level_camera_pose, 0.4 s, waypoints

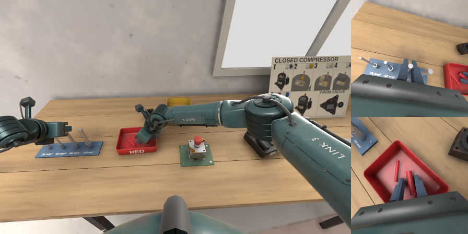R -149 505 420, -49 84 23, 44 1 90, 27. L -412 409 386, -6 70 71, 100 2 6, 10. Base. Head 0 42. Camera 524, 0 67 74, 100 0 0
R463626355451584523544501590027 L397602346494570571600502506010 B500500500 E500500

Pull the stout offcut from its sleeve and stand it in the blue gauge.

R463626355450584523544501590027 L397603346494570571600502506000
